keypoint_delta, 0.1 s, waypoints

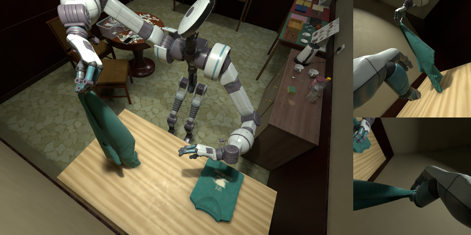R -319 436 412, -36 63 -69, 82 -14 -55, 0, tips 19 53 150, 27 70 154, 6 67 153. L 103 921 362, -74 67 -1, 67 74 0, 84, tips 21 -6 153, 30 -110 155, 6 -110 154. Base. Camera 2012, 4 83 56, 100 -5 0

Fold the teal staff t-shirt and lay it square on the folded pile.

R498501499500500500500500500t507528487i502475489m501491495 L498500499503504501497497499t500500500i500500500m500500500 B531459609
